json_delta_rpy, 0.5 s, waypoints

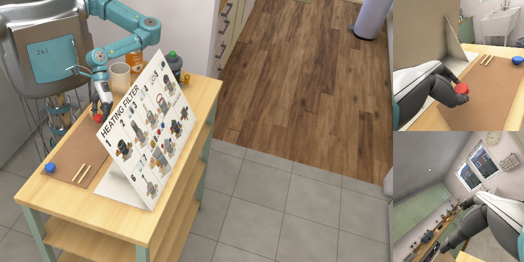R 415 -378 525, 66 75 -6, 75 -64 14, 96, tips 15 -12 123, 21 106 124, 4 106 125. L 505 19 92, 8 -37 -92, -98 -19 -1, 16, tips 16 -25 124, 14 -69 125, 6 -44 64. Base. Camera 1568 -367 1126, -55 45 -70, 57 82 8

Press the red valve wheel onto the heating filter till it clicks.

{"right": {"position": {"x": -0.2, "y": 0.2, "z": 0.3}, "rotation": {"roll": 0.0, "pitch": 0.0, "yaw": -0.1}}, "left": {"position": {"x": -71.6, "y": 105.8, "z": 23.4}, "rotation": {"roll": 0.2, "pitch": 0.4, "yaw": -0.1}, "grip": 0.02, "thumb": {"thumb_x": 3.5, "thumb_y": -34.4, "thumb_z": -13.3}, "index": {"index_x": 6.3, "index_y": 33.6, "index_z": -13.7}, "middle": {"middle_x": 0.0, "middle_y": -1.0, "middle_z": -0.7}}}
